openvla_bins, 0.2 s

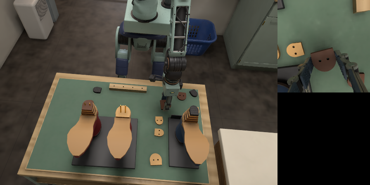R 130 50 1035, -5 58 81, -6 -81 58, 54. Base. Camera 932, 5 -58 -82

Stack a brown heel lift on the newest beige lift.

115 119 92 129 110 103 80 128 128 128
